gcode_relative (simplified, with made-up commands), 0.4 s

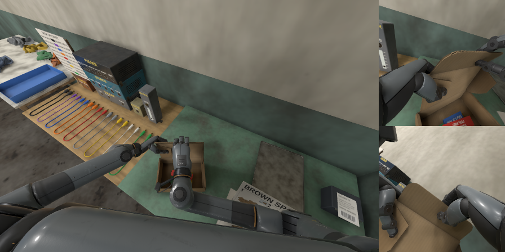R 419 88 1058, 79 10 -60, 60 8 80, 0, tips 17 42 122, 24 56 124, 6 56 125, -14 58 121. L 429 159 967, -6 -78 -62, -100 9 -2, 5, tips 16 -38 122, 25 -61 124, 6 -59 123, -13 -56 121. Base. Camera 122 8 1590, 60 7 -80, 12 -99 0

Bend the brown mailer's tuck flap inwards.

T1 G91 G1 X-23.3 Y-2.9 Z-29.8 A2.6 B-17.9 C0.4 S0.2
T1 M100 (middle) 0.0 -1.3 -0.8
T2 G91 G1 X0.0 Y0.0 Z0.0 A0.0 B0.0 C0.0 S0.0
